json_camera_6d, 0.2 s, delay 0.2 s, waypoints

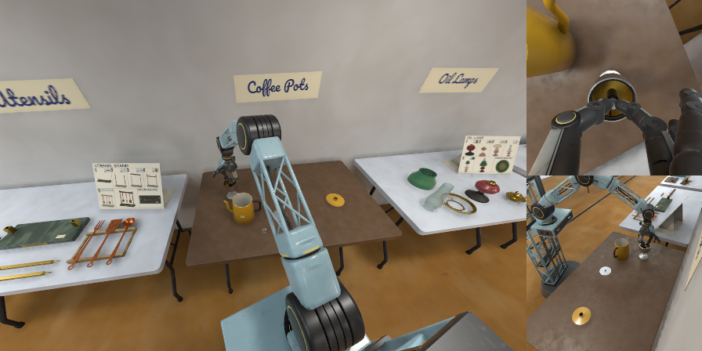R -219 29 1146, -4 75 66, -85 -37 36, 3, tips 0 -16 176, 30 112 167, 0 10 178, -30 111 168. Camera 910, 0 -77 -64
{"arm": {"position": [-0.219, 0.029, 1.146], "rotation": [-0.518, 0.548, -0.657, -0.854, -0.371, 0.364], "gripper": 0.003, "thumb": [0.000, -0.016, 0.176], "index": [0.030, 0.112, 0.167], "middle": [0.000, 0.010, 0.178], "ring": [-0.030, 0.111, 0.168]}}

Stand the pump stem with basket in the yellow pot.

{"arm": {"position": [-0.213, -0.024, 1.087], "rotation": [-0.517, 0.556, -0.651, -0.855, -0.373, 0.361], "gripper": 0.000, "thumb": [0.000, -0.006, 0.172], "index": [0.030, 0.099, 0.175], "middle": [0.000, -0.004, 0.172], "ring": [-0.030, 0.105, 0.172]}}
